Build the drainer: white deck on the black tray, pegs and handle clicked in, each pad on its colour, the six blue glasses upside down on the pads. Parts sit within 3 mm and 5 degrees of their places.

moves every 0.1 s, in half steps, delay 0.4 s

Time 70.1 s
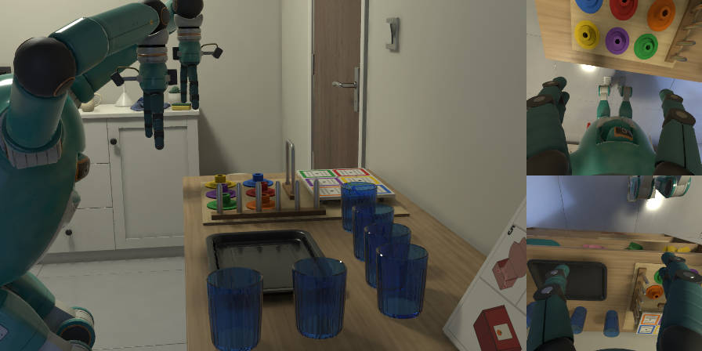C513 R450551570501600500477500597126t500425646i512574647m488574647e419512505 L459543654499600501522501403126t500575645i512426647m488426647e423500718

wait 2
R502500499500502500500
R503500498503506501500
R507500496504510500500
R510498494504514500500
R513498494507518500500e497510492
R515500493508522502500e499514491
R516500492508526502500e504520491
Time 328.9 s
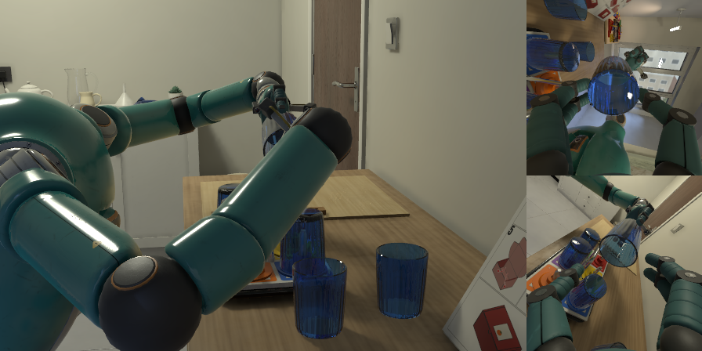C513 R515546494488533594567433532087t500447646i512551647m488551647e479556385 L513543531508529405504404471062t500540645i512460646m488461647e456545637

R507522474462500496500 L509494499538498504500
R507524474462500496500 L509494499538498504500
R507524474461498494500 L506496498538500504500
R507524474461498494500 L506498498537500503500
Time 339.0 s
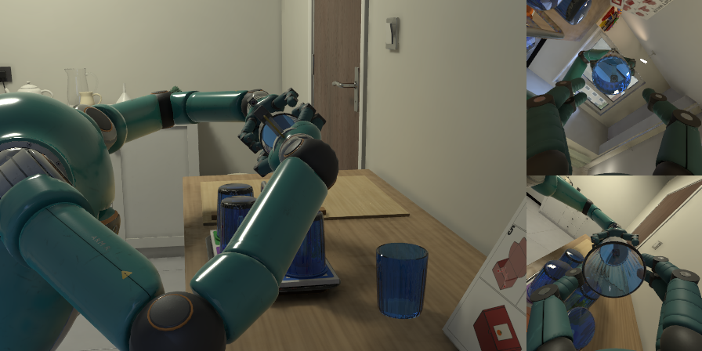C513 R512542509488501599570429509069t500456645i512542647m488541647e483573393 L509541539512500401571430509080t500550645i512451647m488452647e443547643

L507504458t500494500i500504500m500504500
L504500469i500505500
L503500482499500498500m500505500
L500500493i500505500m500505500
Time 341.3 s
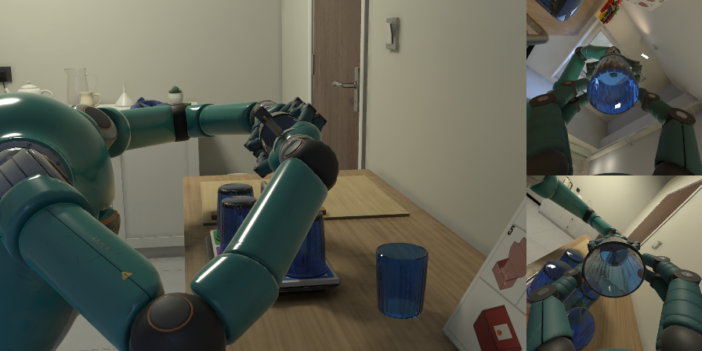C513 R512542509488500599570429509075t500453646i512545647m488544647e483573393 L511543528508495400571430509062t500539645i512459646m488460646e453554638

R524508466479500497500 L500496519520500502500
R528510473471500495500 L501494521528500503500
R532514480465500496500 L502494522535500504500
R537514484462500496500 L502494522538500504500
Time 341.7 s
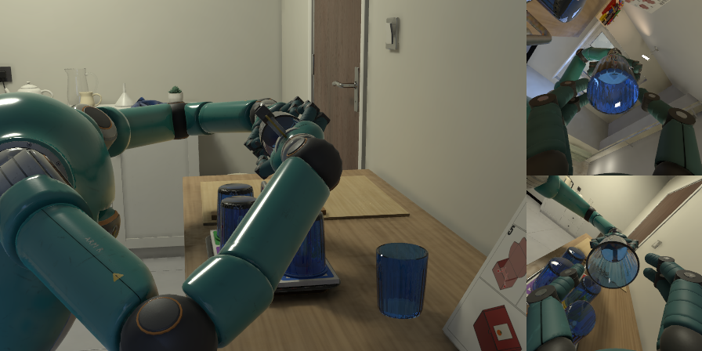C513 R514542503488503599569429511087t500447646i512551647m488551647e480571390 L511543530508499400571430507062t500539645i512459646m488460646e451551639

R538516485462500496500 L502494522538498504500
R536518487460500497500 L502494522538498504500
R535520485459500495500 L504492521538498504500
R536520487461500494500 L503494519538500504500
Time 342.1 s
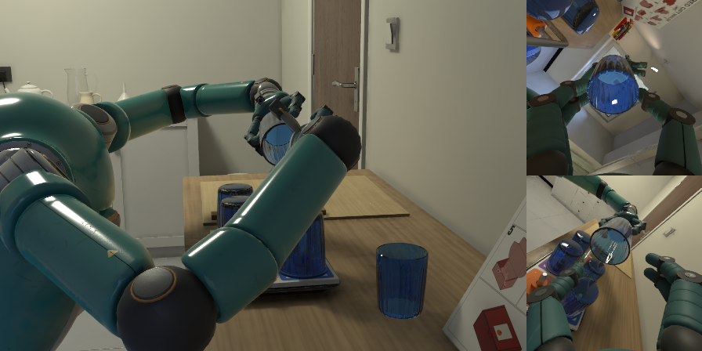C513 R520545498488526596567431527087t500447646i512551647m488551647e484560390 L511543535508522403573432491062t500539645i512459646m488460646e450539639

R536522487461500494500e529460531 L503494519538500504500
R536524487462500496500 L503494519538498504500
R536522487462500496500 L502494518538498504500
R535524488461500494500 L502494518538498504500e523462473
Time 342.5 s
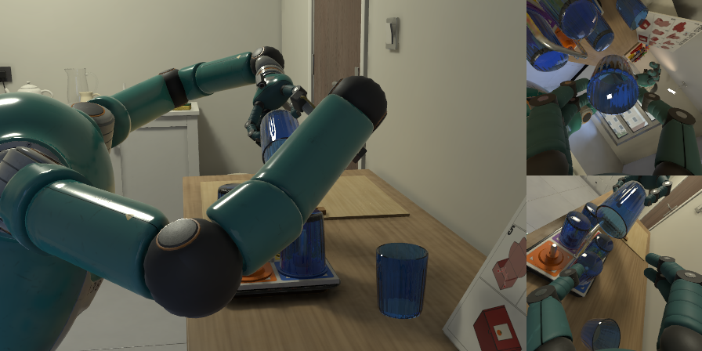C513 R528549494490553584565439546087t500447646i512551647m488552647e490551396 L512542540507549413575440473062t500539645i512459646m488460646e452531637

R536526487461500494500 L503494519538498504500
R536528487461500494500 L500494519538500504500
R536528489461500494500 L502494518538500504500
R536530489460498497500 L503498517540498503500
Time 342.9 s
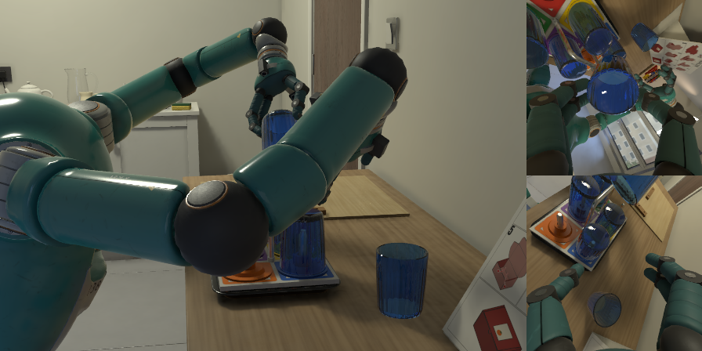C513 R537555491492575566563452561087t500447646i512551647m488552647e497544404 L512542544506572431577453457062t500539645i512459646m488460646e457524632

R536530489460498497500 L502500518539498502500
R536532489461500494500 L502504518537500503500
R536532489462500493500 L502508518538500504500
R533532489466500495500 L502526515537498503500
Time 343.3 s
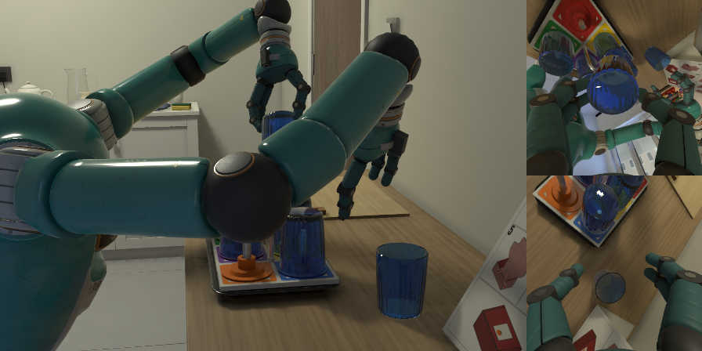C513 R545561488495591542561470573087t500447646i512551647m488552647e502540414 L513542549503589454579469446062t500539645i512459646m488460646e463517625

R527528490469500496500 L502542515533498503500
R518518495479500497500e506484529 L501562513525500503500e512504490
R512512497486500497500e502482515 L501574509518500503500e510510496
L499578503512500500500
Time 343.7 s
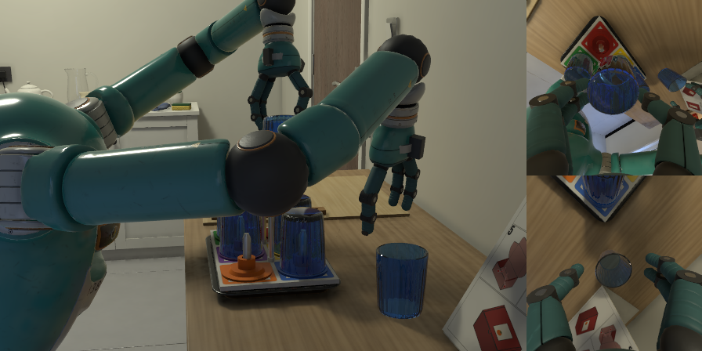C513 R552568485498599515560489579087t500447646i512551647m488552647e507537425 L513544554501598481579488440062t500539645i512459646m488460646e468513618

L500574500
R500500500500500500500 L501560502
L501542502500498500500
L500524500
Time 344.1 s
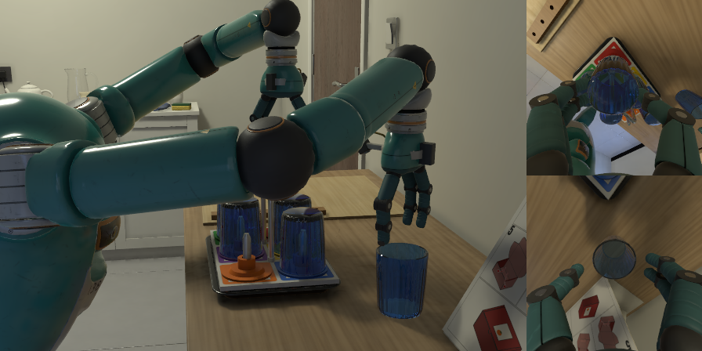C513 R556572483500600500560500580087t500447646i512551647m488552647e508534430 L514558557500600499580500440062t500539645i512459646m488460646e471516617

L499510498
hold
L500498500
hold
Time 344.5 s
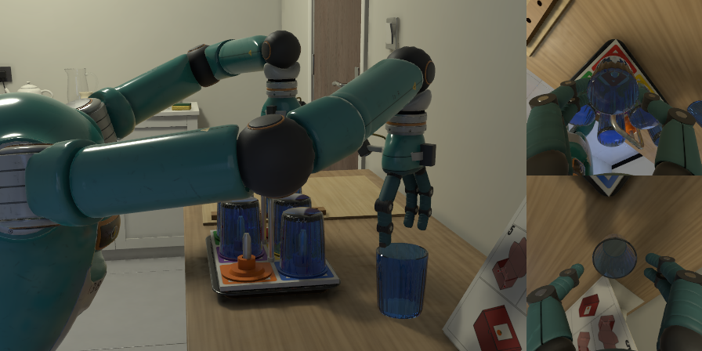C513 R556572483500600500560500580087t500447646i512551647m488552647e508534430 L514570557500600500580500440062t500539645i512459646m488460646e471520618

hold
hold
R502504499 L500500500
R502510499 L502504499
R502522499 L502510499
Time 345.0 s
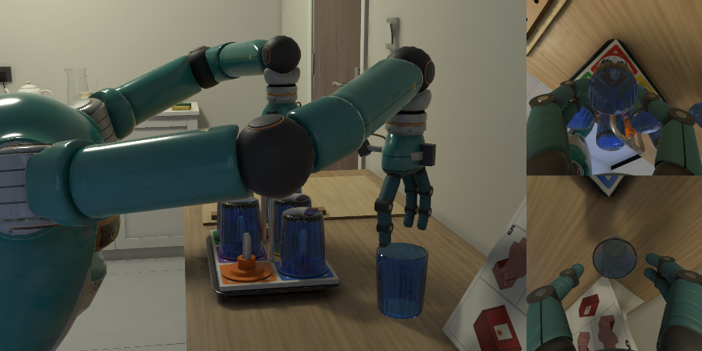C513 R556572483500600500560500580087t500447646i512551647m488552647e508534430 L514571557500600500580500440062t500539645i512459646m488460646e471520618

R502534499 L501514497
R501542497 L501518497
R501542497t500507500i500496500m500496500 L502518499
R502534499t500508500m500495500 L500516500
R500522500t500506500i500496500 L500514500t500481496i500516498m500516498
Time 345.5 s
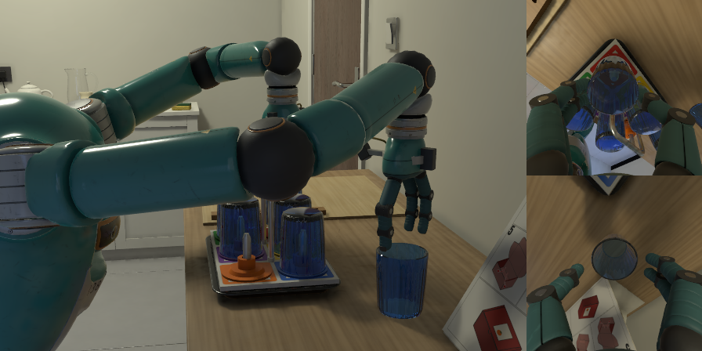C513 R557575483500600500560500580087t500447646i512551647m488552647e508537429 L514572556500600500580500440062t500539645i512459646m488460646e472521618

R498510501t500501500i500495500m500495500 L500508500t500493499i500505500m500506500
Rm500495500 L500502500t500501500i500499500m500499500
Rt500501500i500495500m500495500 L500494500t500502500i500498500m500498500
Rt500502500i500495500m500500499 L500488500t500503500i500497500m500497500
